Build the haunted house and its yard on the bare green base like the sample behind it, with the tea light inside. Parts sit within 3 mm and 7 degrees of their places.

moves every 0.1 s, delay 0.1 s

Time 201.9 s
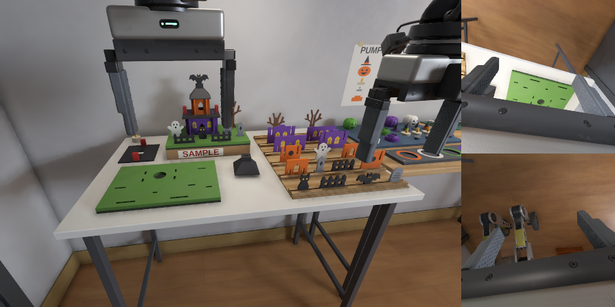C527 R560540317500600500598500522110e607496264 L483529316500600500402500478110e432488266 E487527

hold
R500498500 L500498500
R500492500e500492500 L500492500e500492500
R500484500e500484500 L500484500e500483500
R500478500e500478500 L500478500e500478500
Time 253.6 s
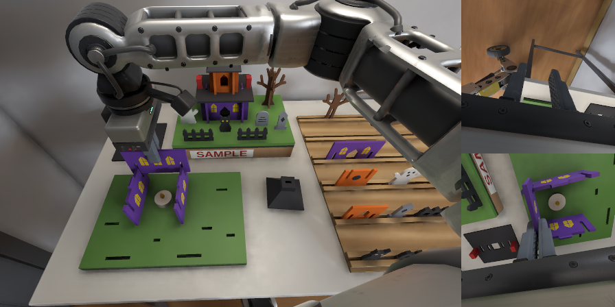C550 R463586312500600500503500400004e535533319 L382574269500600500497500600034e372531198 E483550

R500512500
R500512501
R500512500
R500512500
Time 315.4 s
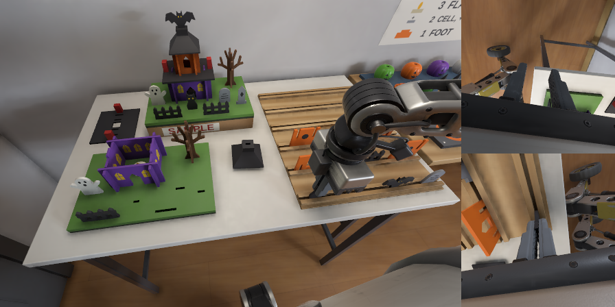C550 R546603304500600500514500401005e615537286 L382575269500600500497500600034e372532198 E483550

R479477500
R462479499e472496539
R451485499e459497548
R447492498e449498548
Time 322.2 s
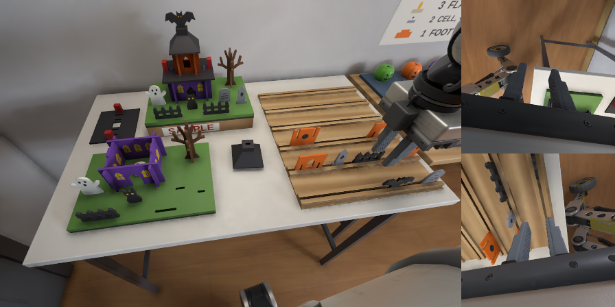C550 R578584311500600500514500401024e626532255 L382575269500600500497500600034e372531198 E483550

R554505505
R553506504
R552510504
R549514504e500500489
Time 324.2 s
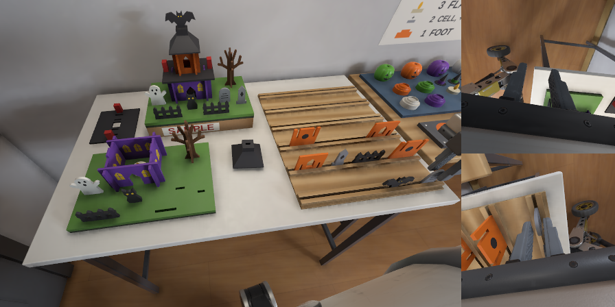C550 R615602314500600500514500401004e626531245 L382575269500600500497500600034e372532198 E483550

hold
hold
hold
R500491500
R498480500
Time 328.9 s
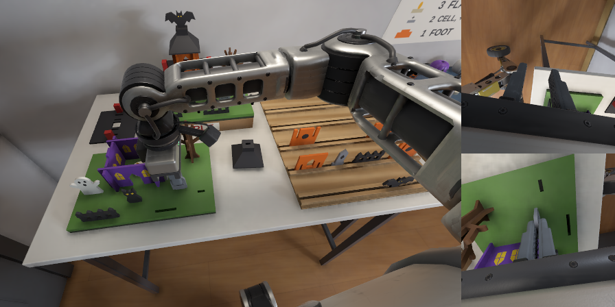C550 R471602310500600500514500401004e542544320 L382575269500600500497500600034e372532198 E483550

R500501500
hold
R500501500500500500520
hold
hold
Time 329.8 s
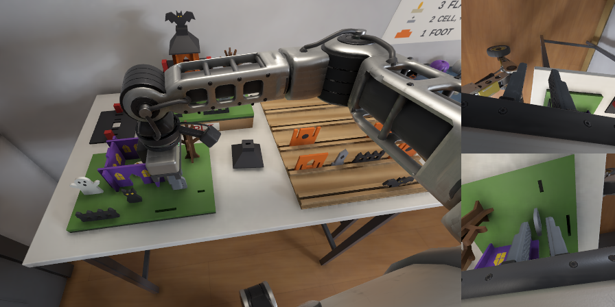C550 R471598310500600500514500401024e543541320 L382575269500600500497500600034e373532198 E483550

R537480507
R547487509e547490500
R551494509e551492497 Le500500500
R551498509
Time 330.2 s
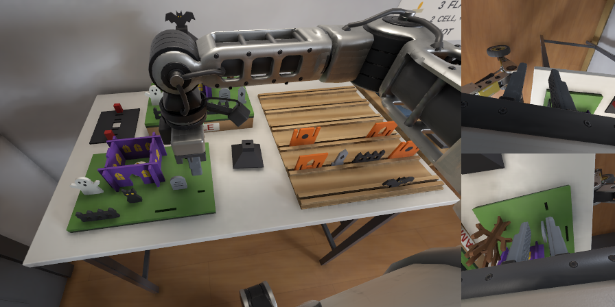C550 R488592313500600500514500401024e562538320 L382576269500600500497500600034e373532198 E483550

R551499509
R551498509
R552500508
R552500509
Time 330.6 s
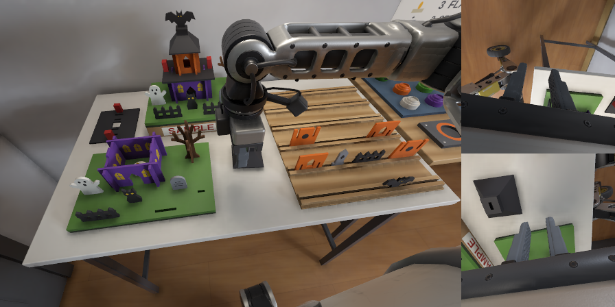C550 R510590317500600500514500401024e585536313 L382575269500600500497500600034e372532198 E483550

R551499509
R551499509
R551499509
R551499509
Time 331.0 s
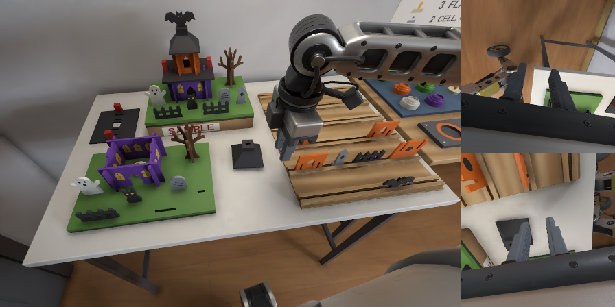C550 R532590321500600500514500401024e604536300 L382575269500600500497500600034e372532198 E483550

R551499509
R552500509
R552500509
R551500509
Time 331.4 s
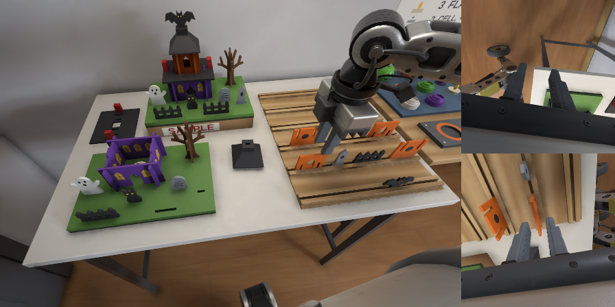C550 R555590324500600500514500401024e617534283 L382575269500600500497500600034e372532198 E483550

R551501510
R551504510
R548509509
R536515506
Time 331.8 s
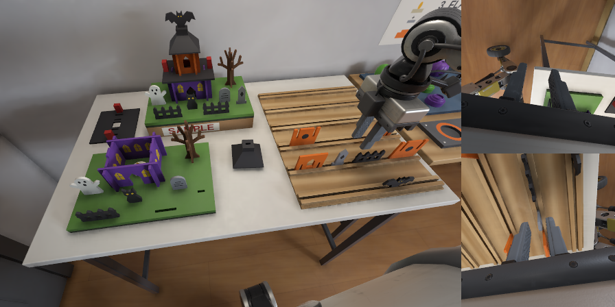C550 R574590328500600500514500401024e621533273 L382575269500600500497500600034e372532198 E483550

R522518503
R510512502
R503505501
hold
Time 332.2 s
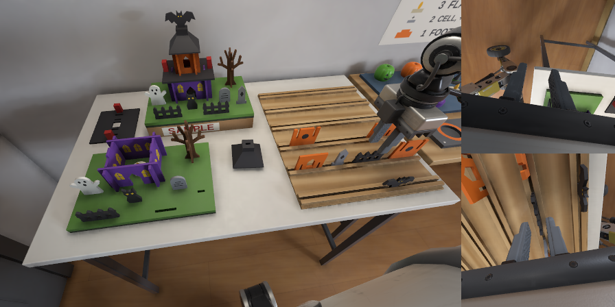C550 R585597330500600500514500401024e623533269 L382575269500600500497500600034e372532198 E483550

hold
hold
hold
R499509500
R499519500
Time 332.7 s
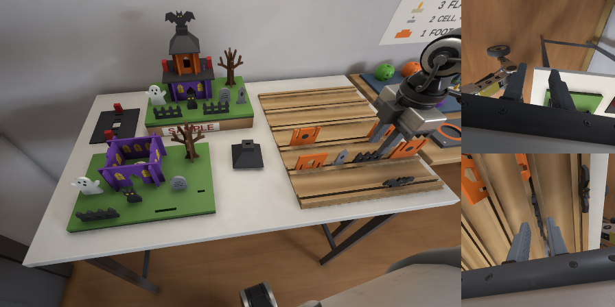C550 R585597330500600500514500401024e623533269 L382575269500600500497500600034e372532198 E483550

R500523500
R500520500
R500512500
hold
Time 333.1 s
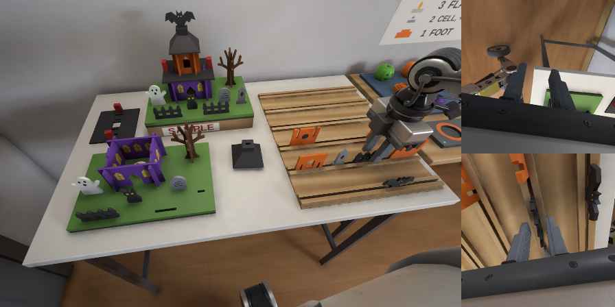C550 R585605330500600500514500401024e622533271 L382575269500600500497500600034e372532198 E483550

hold
R500500500500500500476
hold
hold
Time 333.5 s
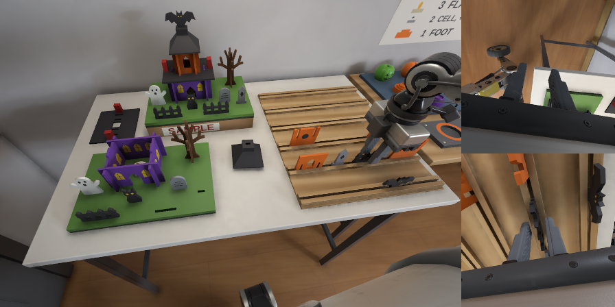C550 R585606330500600500514500401004e622533271 L382575269500600500497500600034e372532198 E483550

hold
hold
hold
R500490500
R499479500
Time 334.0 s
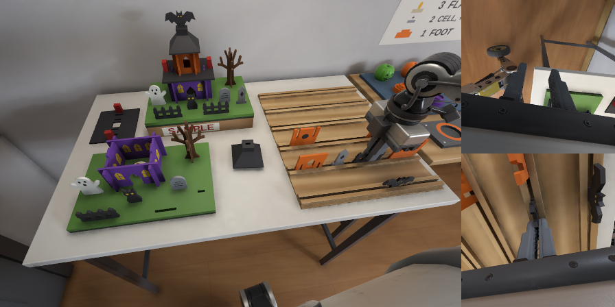C550 R585605330500600500514500401004e622533270 L382575269500600500497500600034e372532198 E483550

R496467498
R491460497
R483460495
R475465493
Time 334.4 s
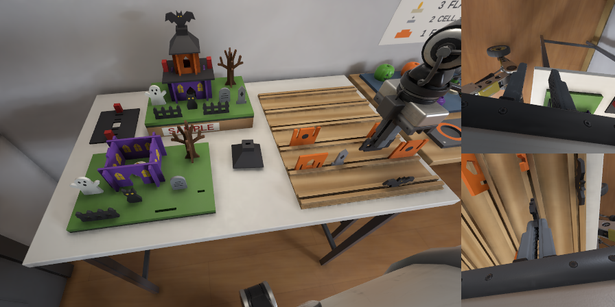C550 R581589329500600500514500401004e622532270 L382575269500600500497500600034e372532198 E483550

R467471491
R460478489
R453485487
R450491486e485497531 Le501500500
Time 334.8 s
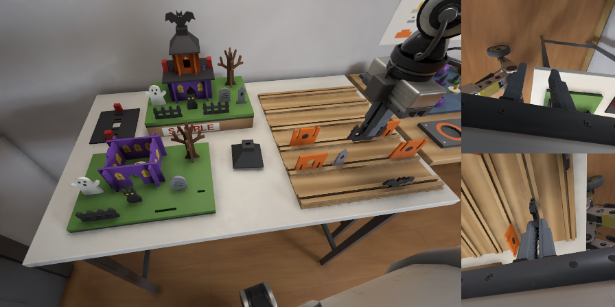C550 R564579324501600500514500401004e619533279 L382575269500600500497500600034e372532198 E483550

R448496485
R448499486
R448504485
R448506486
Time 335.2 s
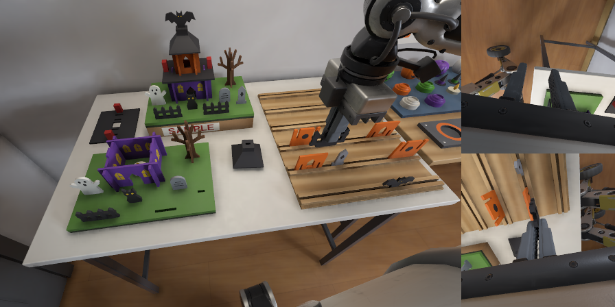C550 R542579318501600500514500401004e609532294 L382575269499600500497500600034e372532198 E483550

R448508486
R449510486
R449511486e455501533
R449511485
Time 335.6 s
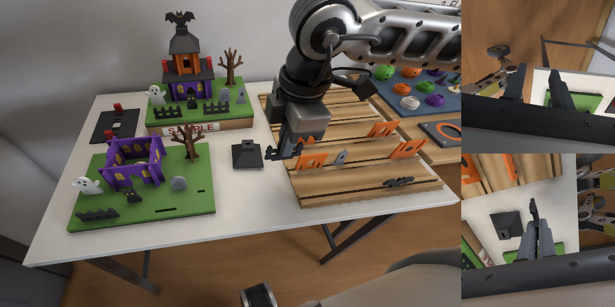C550 R522582312501600500514500401004e596533307 L382575269499600500497500600034e372532198 E483550

R449510486
R449510486
R449510486
R449511485
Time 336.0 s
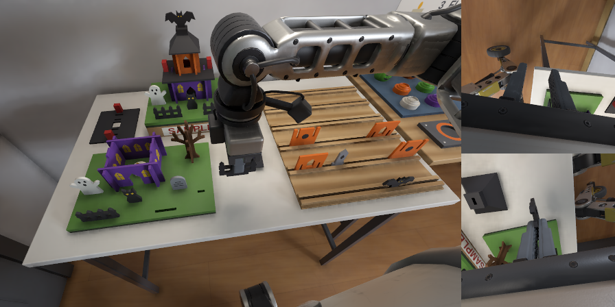C550 R497587305501600500514500401004e567535320 L382575269499600500497500600034e372532198 E483550

R449511485
R449512486
R450516486
R454520487
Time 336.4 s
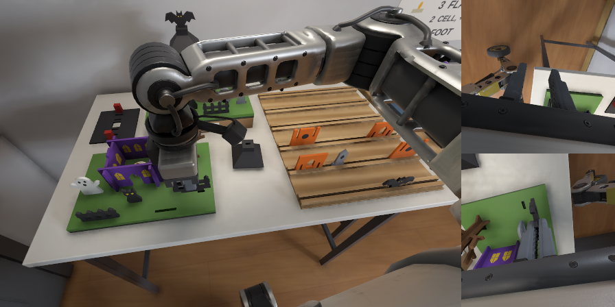C550 R478592300501600500514500401004e549538321 L382575269499600500497500600034e372532198 E483550

R466523491
R480522495
R492514498
R498505499
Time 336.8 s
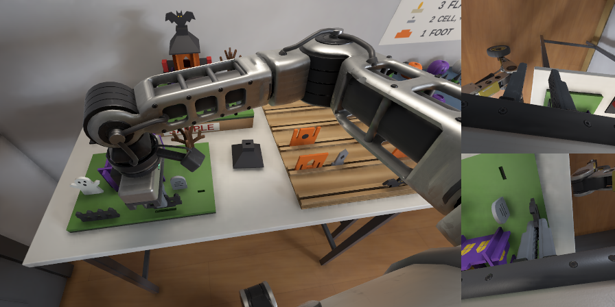C550 R465601296501600500514500401004e533543318 L382575269500600500497500600034e372532198 E483550

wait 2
R500501501
R500503501
R500505501
R500506500
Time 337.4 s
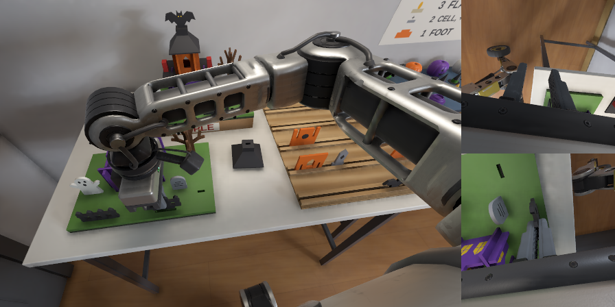C550 R465602297500600500514500401004e533544318 L382575269500600500497500600034e372532198 E483550

R500506500
R500506500
R500505500
R500505500
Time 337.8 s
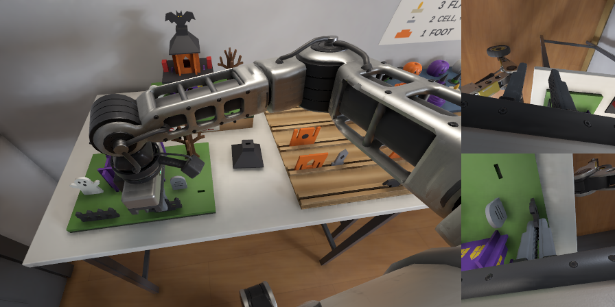C550 R465605297500600500514500401004e533545318 L382575269500600500497500600034e372532198 E483550

hold
hold
R500501500500500500519
hold
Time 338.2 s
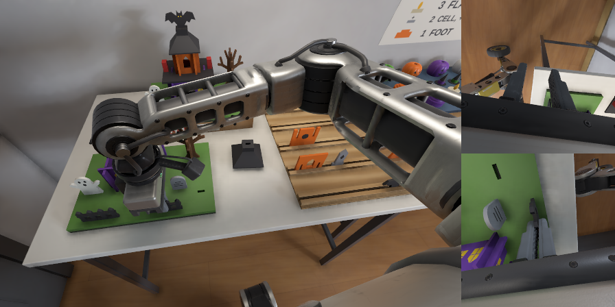C550 R465606297500600500514500401004e533546318 L382575269500600500497500600034e372532198 E483550

hold
hold
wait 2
R502486501
R506473502
